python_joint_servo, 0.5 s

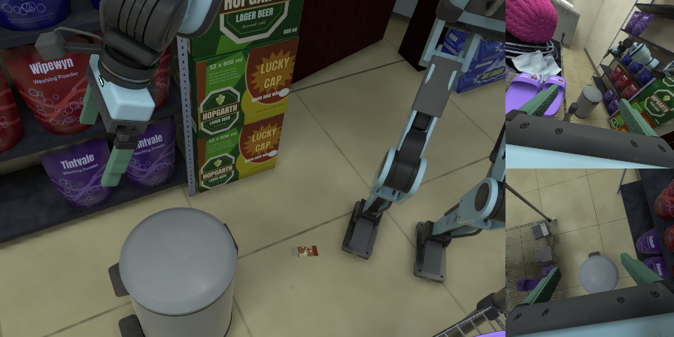R joints 44 54 -3 93 35 -85 -133, 514 -586 754, 30 -31 -90, -70 -71 1, 110. L joints 25 6 9 131 76 -86 142, 408 128 852, 35 -90 -27, -88 -41 22, 110. Torso joints 353. Camera 830 -288 1216, -60 -15 -78, -33 94 7
right.servo_j([0.760, 0.935, -0.051, 1.615, 0.615, -1.480, -2.315])
right.gripper.move(0.110)
left.servo_j([0.439, 0.110, 0.164, 2.282, 1.322, -1.494, 2.485])
left.gripper.move(0.110)
torso.move(0.353)

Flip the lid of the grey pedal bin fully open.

right.servo_j([0.777, 0.983, -0.066, 1.646, 0.655, -1.457, -2.274])
left.servo_j([0.463, 0.149, 0.150, 2.307, 1.341, -1.454, 2.499])
torso.move(0.301)
